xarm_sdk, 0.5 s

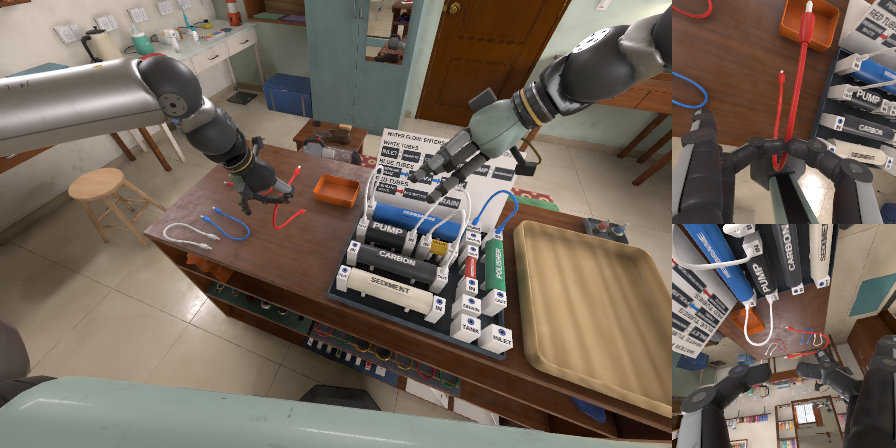R 542 -144 1181, 20 58 -79, -90 42 7, 25, tips 0 -22 129, 23 101 131, 0 20 130, -23 103 129. L 541 191 1041, 25 -24 -94, -6 -97 23, 0, tips 0 11 131, 23 -85 142, 0 -5 131, -23 -80 144. Base. Head 6 50. Camera 131 7 1475, 63 6 -77, 10 -100 0
right.set_servo_cartesian([541.6, -143.6, 1181.5, 174.8, 37.4, -118.1])
right.set_gripper_position(166)
right.move_thumb(0.0, -22.2, 128.8)
right.move_index(23.0, 100.9, 130.7)
right.move_middle(0.0, 20.1, 130.3)
right.move_ring(-23.0, 102.6, 128.9)
left.set_servo_cartesian([541.0, 191.0, 1041.0, 166.2, -14.7, 0.0])
left.set_gripper_position(0)
left.move_thumb(0.0, 11.2, 130.5)
left.move_index(23.0, -85.0, 142.5)
left.move_middle(0.0, -5.0, 130.9)
left.move_ring(-23.0, -80.4, 143.9)
base.move(0.0, 0.0, 0.0)
head.move(5.6, 50.5)

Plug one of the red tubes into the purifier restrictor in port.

right.set_servo_cartesian([541.8, -143.6, 1181.4, 174.8, 37.4, -118.1])
right.set_gripper_position(165)
right.move_thumb(0.0, -22.4, 128.9)
right.move_index(23.0, 103.2, 128.5)
right.move_middle(0.0, 19.9, 130.2)
right.move_ring(-23.0, 102.7, 128.8)
left.set_servo_cartesian([541.9, 190.6, 1085.8, 156.0, -11.2, 20.6])
left.move_thumb(0.0, 2.2, 124.2)
left.move_index(23.0, -89.5, 139.8)
left.move_middle(0.0, 8.5, 122.1)
left.move_ring(-23.0, -77.6, 144.8)
base.move(0.0, -0.1, 0.0)
